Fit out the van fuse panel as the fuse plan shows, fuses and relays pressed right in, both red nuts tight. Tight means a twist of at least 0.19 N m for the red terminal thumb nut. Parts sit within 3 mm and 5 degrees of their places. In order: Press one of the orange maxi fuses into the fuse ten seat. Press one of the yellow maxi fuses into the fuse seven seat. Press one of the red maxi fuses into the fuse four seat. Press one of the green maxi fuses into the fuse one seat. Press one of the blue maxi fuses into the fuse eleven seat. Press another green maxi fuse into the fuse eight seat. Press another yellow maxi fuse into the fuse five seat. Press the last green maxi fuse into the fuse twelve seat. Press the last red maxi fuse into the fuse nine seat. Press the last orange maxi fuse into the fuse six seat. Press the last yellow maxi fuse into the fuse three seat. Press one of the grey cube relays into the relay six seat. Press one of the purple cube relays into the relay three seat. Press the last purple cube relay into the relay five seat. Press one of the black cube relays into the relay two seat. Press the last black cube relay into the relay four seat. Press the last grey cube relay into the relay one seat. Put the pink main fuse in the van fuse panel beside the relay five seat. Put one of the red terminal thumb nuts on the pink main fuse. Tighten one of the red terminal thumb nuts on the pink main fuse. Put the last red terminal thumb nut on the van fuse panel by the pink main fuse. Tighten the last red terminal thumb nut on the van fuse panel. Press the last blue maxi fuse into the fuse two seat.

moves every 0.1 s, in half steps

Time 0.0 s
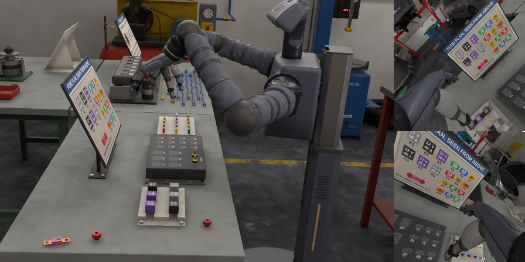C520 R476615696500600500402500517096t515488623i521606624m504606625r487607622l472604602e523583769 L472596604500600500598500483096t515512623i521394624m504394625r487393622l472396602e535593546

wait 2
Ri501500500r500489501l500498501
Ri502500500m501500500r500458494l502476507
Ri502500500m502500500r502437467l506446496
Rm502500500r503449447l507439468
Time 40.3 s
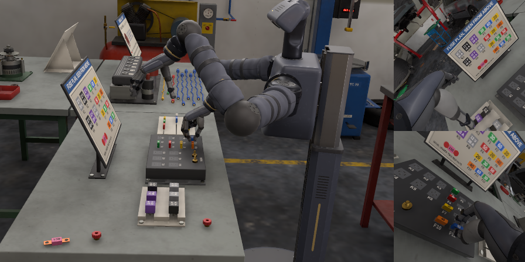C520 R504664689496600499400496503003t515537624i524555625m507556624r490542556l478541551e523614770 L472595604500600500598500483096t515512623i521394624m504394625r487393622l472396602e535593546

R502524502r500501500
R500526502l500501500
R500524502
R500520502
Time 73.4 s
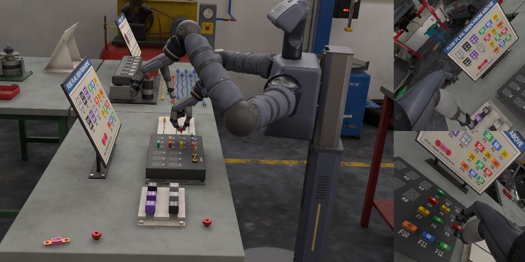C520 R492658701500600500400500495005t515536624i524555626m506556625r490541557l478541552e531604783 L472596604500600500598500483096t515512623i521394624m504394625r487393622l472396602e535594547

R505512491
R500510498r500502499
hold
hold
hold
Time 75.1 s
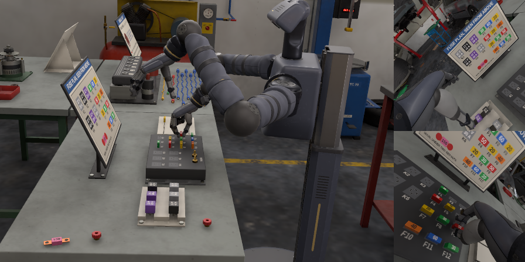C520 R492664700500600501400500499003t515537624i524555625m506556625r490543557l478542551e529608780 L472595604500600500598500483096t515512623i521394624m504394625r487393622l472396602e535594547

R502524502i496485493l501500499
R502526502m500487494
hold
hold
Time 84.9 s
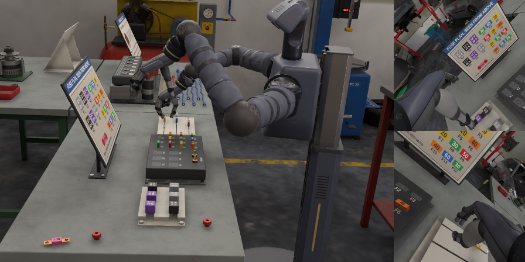C520 R476657736501600501400501494021t515529624i523565625m506565625r490540563l478540558e553602802 L472595604500600500598500483096t515512623i521394624m504394625r487393622l472396602e534594547

R483500610r500500502
R483500608r500500502l500499501
R484504598
R486506582l501500501
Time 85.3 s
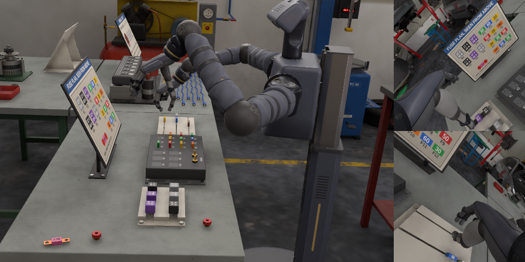C520 R472657760500600500400500494022t515529624i523565625m506565625r490540565l478539559e564601807 L472595604500600500598500483096t515512623i521394624m504394625r487393622l472396602e535594547

R491512553
R497514528
R499514512
R498510502
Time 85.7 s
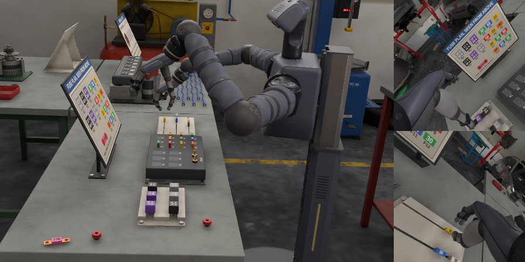C520 R471660770500600500400500494022t515529624i523565625m506565625r490541566l479539560e567601808 L472595604500600500598500483096t515512623i521394624m504394625r487393622l472396602e535594547

hold
R500502500
hold
hold
R502510502
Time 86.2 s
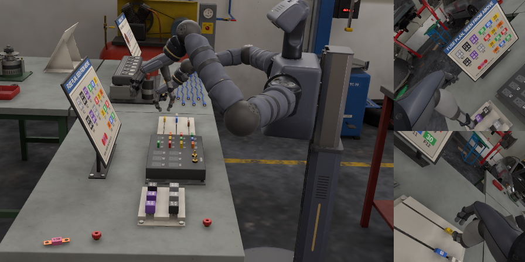C520 R471661770500600500400500494022t515529624i523565625m506565625r490541566l479539560e566602808 L472595604500600500598500483096t515512623i521394624m504394625r487393622l472396602e535594547

R504524502500502500500
R506540501
R504546502t500503500i500496500m500497500
R502538502i500498500m500499500
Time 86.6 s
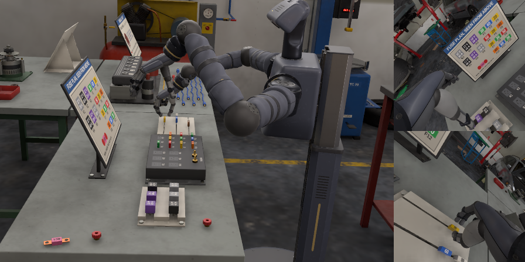C520 R472668771501600500400501495020t515529624i523565625m506565625r490541566l479539560e566604808 L472595604500600500598500483096t515512623i521394624m504394625r487393622l472396602e535594547

R500524500t500502500i500497500m500498500
R500512498t500503500i500495500m500496500
R500504498t500503500
Rt500503500i500495500m500496500
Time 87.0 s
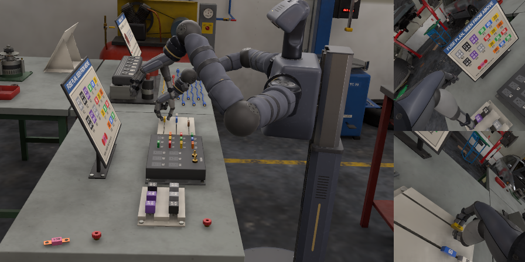C520 R472672771500600500400500495012t515533624i523559626m506560625r490541566l479539560e566605807 L472596604500600500598500483096t515512623i521394624m504394625r487393622l472396602e535594547

R500500500t500503500i500495500m500496500
Rt500503500i500495500m500496500
R500498500t500503500i500497499m500496500
R500484500t500499500i500498499m500501500
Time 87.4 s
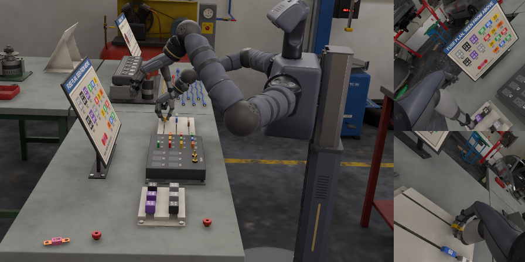C520 R471672771500600500400500495007t515534625i524556626m506557625r490541566l479539560e566605807 L472596604500600500598500483096t515512623i521394624m504394625r487393622l472396602e535594547

R502464496t500505499i499496499m500499499l500500499
R502440480t501510497i499495498m500497498r500500497l500500497
R502430460t502513496i499494498m500495498
R499446430t502511496r500500497e469476489
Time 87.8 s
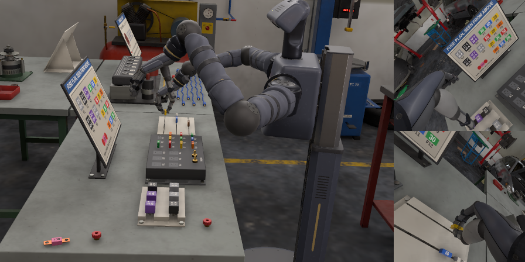C520 R472662768500600500400500495005t515535624i524555625m506557625r490540564l479539558e566602807 L472595604500600500598500483096t515512623i521394624m504394625r487393622l472396602e535594547

R498472404i499494498m499494498r500500497l501501498
R499490394i498493498l501501498
R499498392r500500497l501501498
R501500391r500500497l500500498
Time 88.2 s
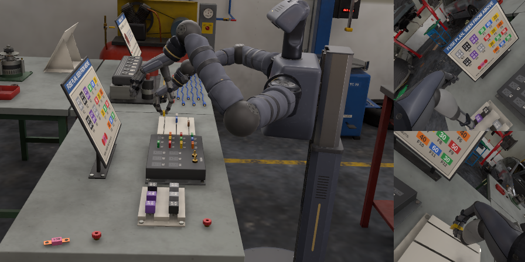C520 R471657744500600500400500495005t515536624i524555626m506556625r490540561l479540555e554601802 L472596604500600500598500483096t515512623i521394624m504394625r487393622l472396602e535594547

R501500391
R501500391t501511497r500501497l500500498
R499500392
R499500396
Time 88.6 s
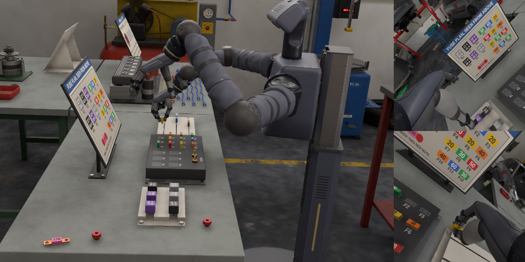C520 R471657721500600500400500495005t515535624i524554626m506556625r490541557l479540552e538602791 L472595604500600500598500483096t515512623i521394624m504394625r487393622l472396602e535594547

R500502403r499501499l500501499
R502504419
R501504436
R500506458r500501499l500501499
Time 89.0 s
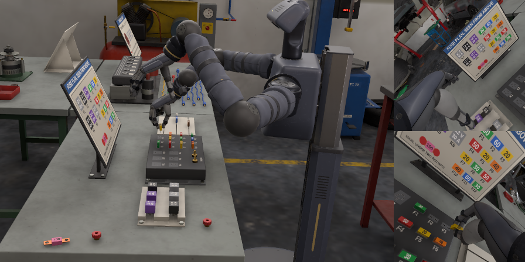C520 R471657704501600500400501495005t515536624i524554626m506556625r490542557l478541552e527603779 L472596604500600500598500483096t515512623i521394624m504394625r487393622l472396602e535594547

R500510476
R501512492
R500510500
R500506500
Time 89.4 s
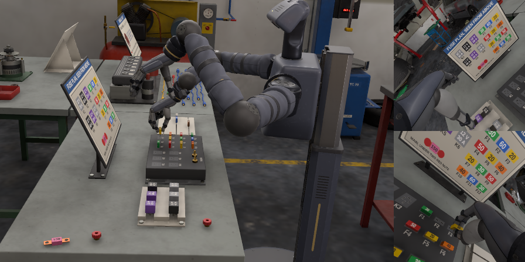C520 R471660699500600500400500495005t515536624i524554626m506556625r490543556l478542551e526604776 L472596604500600500598500483096t515512623i521394624m504394625r487393622l472396602e535594547

R500502500
hold
hold
R498504500498510502500
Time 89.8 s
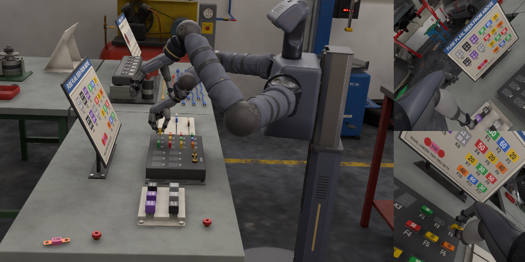C520 R470660699500600500400500496005t515536624i524554626m506556625r490543556l478542551e525605776 L472596604500600500598500483096t515512623i521394624m504394625r487393622l472396602e535594547

R496508502498518504500
R498514500500512504500
R500514500
R500510500
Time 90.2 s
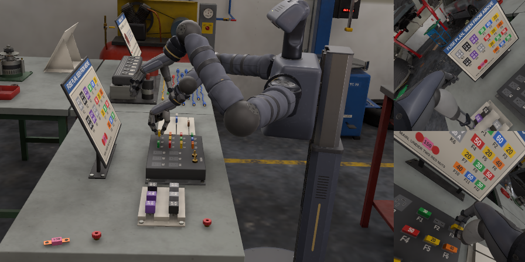C520 R470662700498600500400498503004t515536624i524554626m506556625r490543556l478542551e525606775 L472595604500600500598500483096t515512623i521394624m504394625r487393622l472396602e535594547

hold
hold
hold
R502512500t503519493i498490496m500492496r500500501l501499501
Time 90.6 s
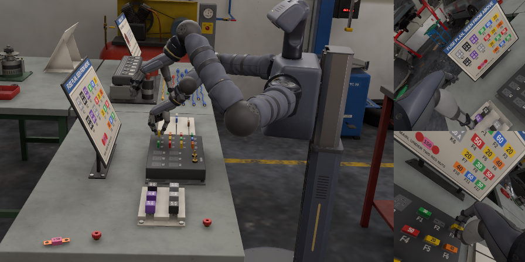C520 R470663700498600500400498503004t515536624i524554626m506556625r490543556l478542551e525606775 L472595604500600500598500483096t515512623i521394624m504394625r487393622l472396602e535594547

R502518500t504528487i497485493m499487493
R502524500t504529487i497484493
R502526500500500498500t504529487i496484493m499486493r500501499l500500499
R502526502
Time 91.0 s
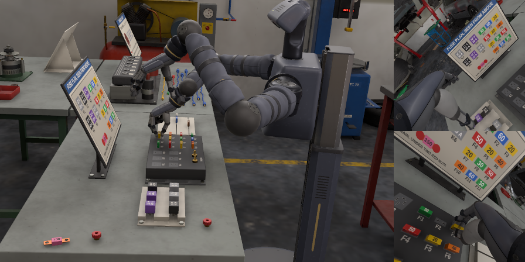C520 R470665699497600500400497504003t514536624i525553625m504555624r490543556l478542551e525608774 L473595604500600500598500483096t515512623i521394624m504394625r487393622l472396602e535594547

R500526502
R500522502
hold
hold
hold
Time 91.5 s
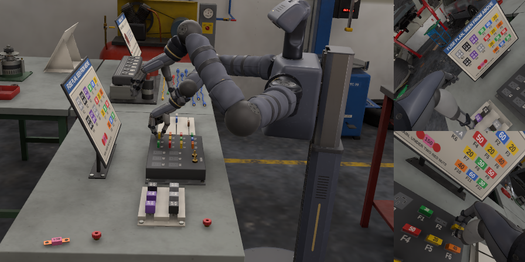C520 R470665699497600499400497503003t513536624i523553625m503555624r490543556l478542551e525608774 L473595604500600500598500483096t515512623i521394624m504394625r487393622l472396602e535594547

R500508502t503516495i499492497m501493497
R500498502t501500500i500499500m500499500
R500496502t500498500i500501500m500501500
R502494502t500498500i500503500m499503500
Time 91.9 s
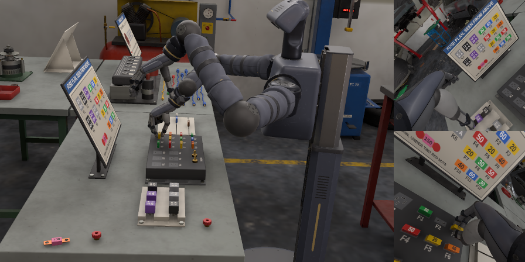C520 R470665699498600500400498503006t514534624i523554626m503556625r490543556l478542551e525608775 L472596604500600500598500483096t515512623i521394624m504394625r487393622l472396602e535594547

R502482500t500498499i500504499m499504499
R502466500t500494500i500511500m500508500r500499502l500499501
R505442506t501495500i500509500m502507500r500496504l501498505
R508422517r500499505l500499504
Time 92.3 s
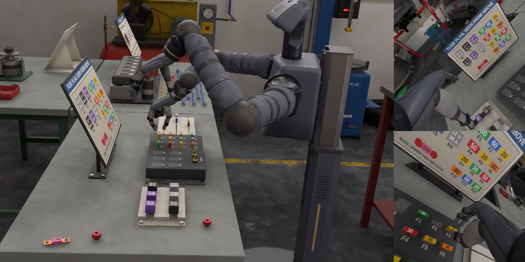C520 R470655700498600500400498503021t514529624i524565625m504564625r490541559l478540554e525604775 L472596604500600500598500483096t515512623i521394624m504394625r487393622l472396602e535594547

R522424540500498500500m503502500r500499503l501498504
R534436561500496498500r500501505l500499504
R544454578500494498500l501499504
R547468586500494498500l500501503
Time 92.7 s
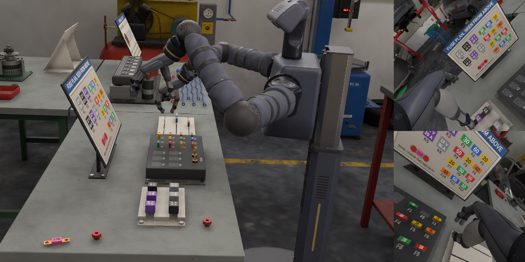C520 R479643714499600500400499500022t514528624i524565625m506565625r490541564l479539558e534596787 L472595604500600500598500483096t515512623i521394624m504394625r487393622l472396602e535594547

R549476585500494498500r500500502l500500501
R547476582502494498500l500500501e585484566
R542480572502496498500r500499501
R534484559500496498500r500499501
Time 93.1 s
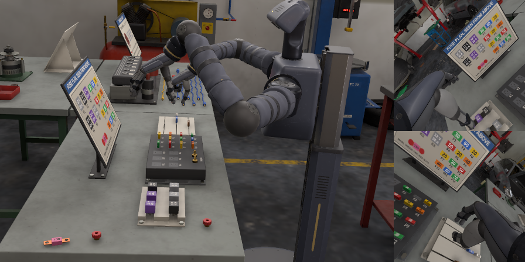C520 R487638729499600500400499497022t514528624i524565625m506565625r490541565l478539560e552594801 L472596604500600500598500483096t515512623i521394624m504394625r487393622l472396602e535594547

R522488542
R513492527
R507496511
hold
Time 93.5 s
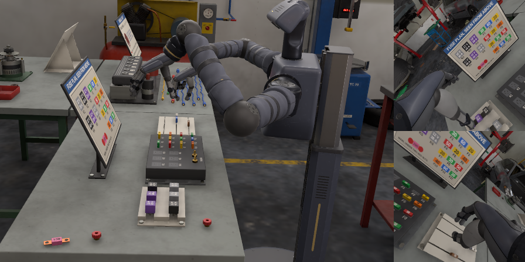C520 R491636736500600500400500496022t514528624i524565625m506565625r490540566l478539560e560594805 L472595604500600500598500483096t515512623i521394624m504394625r487393622l472396602e535594547

hold
hold
B500500501
B496500510
B488500526
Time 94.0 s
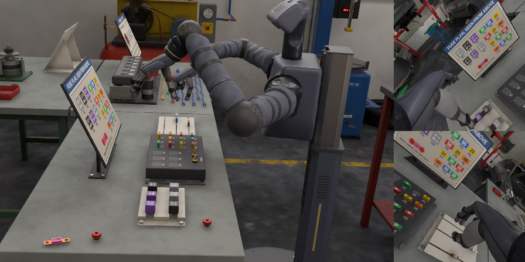C520 R491637734500600500400500494022t514528624i524565625m506565625r490540566l478539560e560594805 L474596602500600500599500484096t515512623i521394624m504394625r488393622l472396602e536594546

R502498496 L506498495 B480499544
R505496493502498500500 B475499557
L507498493 B473498563
B473498561
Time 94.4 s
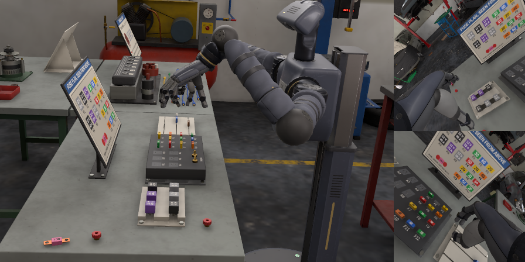C520 R493636712500600500403500476022t514528624i524565625m506565625r490540566l478539560e548594795 L500595579500600500600500502096t515512623i521394624m504394625r487393622l472396602e567594536

L498500502 B476499553
B482499539
B490500524
R496502502 L494502503
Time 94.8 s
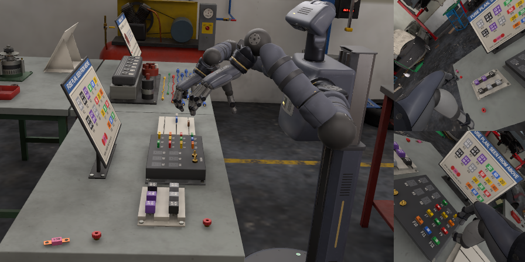C520 R496636700500600501406500466022t514528624i524565625m506565625r490540566l478539560e541594786 L517595568500600500599500512096t515512623i521394624m504394625r487393622l472396602e593594532

L490502505
R496502502
hold
hold
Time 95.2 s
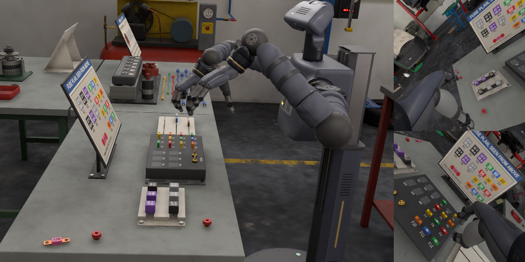C520 R495637701500600500406500466022t514528624i524565625m506565625r490540566l478539560e541594787 L515595569500600500599500512096t515512623i521394624m504394625r487393622l472396602e592594532

L504500498
hold
hold
R500500502
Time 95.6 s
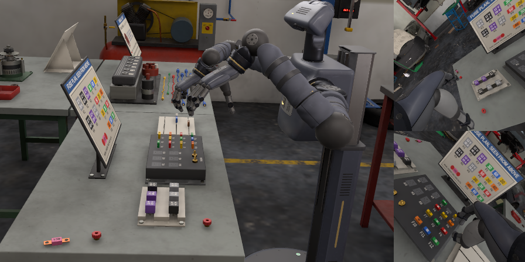C520 R495637700500600500406500466022t514528624i524565625m506565625r490540566l478539560e541594787 L515596569500600500599500512096t515512623i521394624m504394625r487393622l472396602e592594532

hold
hold
R500500498 Li501500500r500507501l500501501
Li502500500m501500500r500533498l501518507
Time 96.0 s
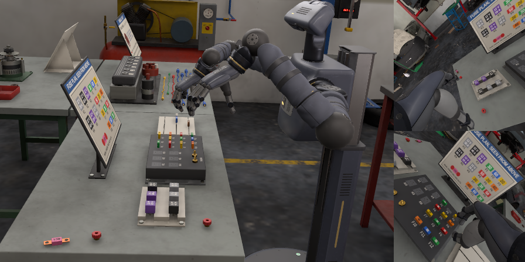C520 R496636700500600500406500466022t514528624i524565625m506565625r490540566l478539560e541594787 L516596569500600500599500512096t515512623i522394624m504394625r488398622l472397603e592594532

Li502500500m502500500r501561474l505549500
Lr502555453l507562474
Lr500530451l505543454
Lr501507473
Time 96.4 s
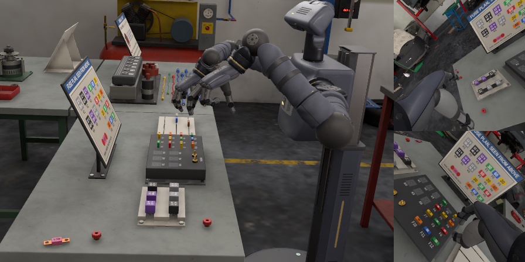C520 R496636700500600500406500466022t514528624i524565625m506565625r490540566l478539560e541594787 L516596569500600500599500512096t515512623i523394624m506394625r489460578l478461581e592594532

Lr501501489
Lr501500495l500500493
R499500508500502500500i500501500 L496506504t500493501i501511501m500508500l501500496
R498500522500508500500 L491518511500502500500t500488501i501515501m500512500
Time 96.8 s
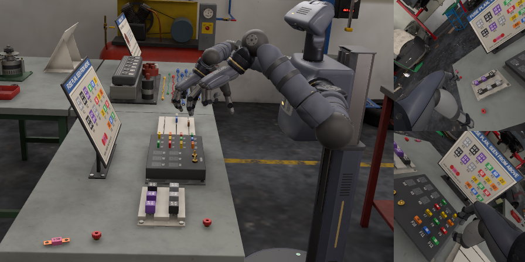C520 R495637701500600500406500467023t514528624i524565625m506565625r490540566l478539560e542594787 L515596569500600500599500512096t515511623i523397625m506396625r490460566l478461561e592594532

R494500543500514500500 L480538524t500488501i500513500m500512500
R489500569500518500500 L468560537500502500500t500487500i500511500m500512500
R487500590500520500500 L460576546500504500500t500488500i500512500m500512500
R486500600500520500500 L457584551t500487500i500512500m500512500
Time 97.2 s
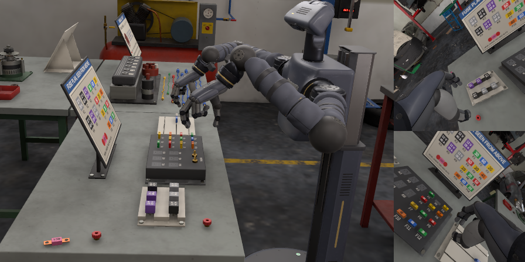C520 R494636715500600500402500479023t514528624i524566625m506565625r490540566l478539560e551595794 L509608576500600500600500510065t515494624i524416625m506412625r490460566l479461560e588597533

R488500596500520500500 L455586553500504500500t500488500i500506500m500512500
R488500582500518500500 L455586553t500491500i500505500m500505500
R490500563500516500500 L455586551500504502500t500497500m500505500
R494500543500512500500 L455588551t500498500i500503500e456526519
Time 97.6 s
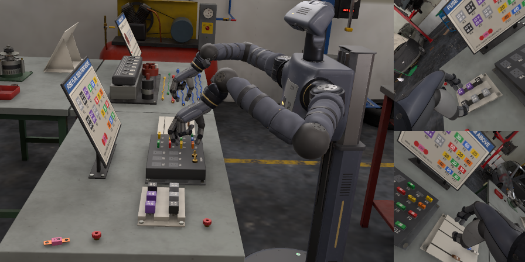C520 R491637734500600500400500493023t514528624i524566625m506565625r490540566l478539560e563597800 L498629590500600500600500506044t515483624i524424625m506423625r490460566l479461560e579603536

R496498524 L456588547500502500500t500496499i500503499m500504499l500500499
L462592542500504500500t500499500i500501500m500501500
L473592533t500496500i500502500m500503500
L484584518500502502500t500501500i500499500m501500500
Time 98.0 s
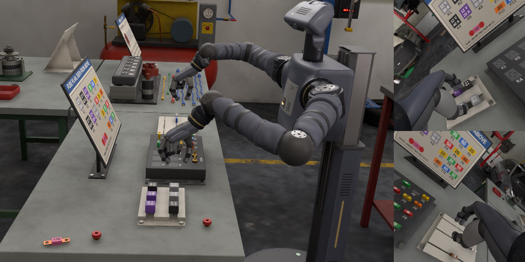C520 R491636736500600500400500495023t514528624i524566625m506565625r490540566l478539560e565598801 L491647598501600500600499504040t515480624i524426625m506426625r490460566l479461559e571610540

L495568507t500501500i500499500
R502500500 L500548502m500499500
R500500500500502500500 L500530500
L500516500
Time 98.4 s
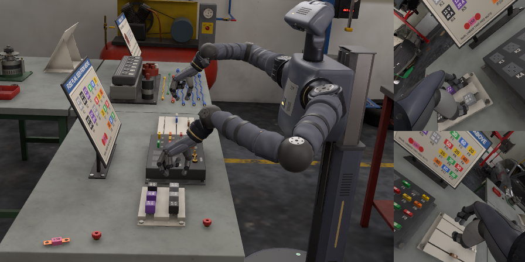C520 R491636736500600500400500495023t514528624i524566625m506565625r490540566l478539560e565597801 L491658598500600500600500504041t515481624i524425625m506425625r490460566l479461559e571615541

R500500500 L500508500
hold
hold
hold
L500512500
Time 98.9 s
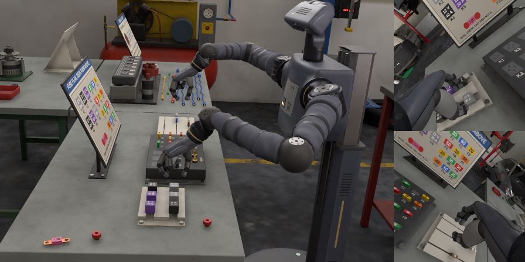C520 R491636736500600500400500495023t514528624i524566625m506565625r490540566l478539560e565597801 L491659598500600500600500504041t515481624i524425625m506425625r490460566l479461559e571615541

L500524502
L500540502e500508502
L500546500t500497500i500503500m500503500
L500538500t500495500i500502500m500502500
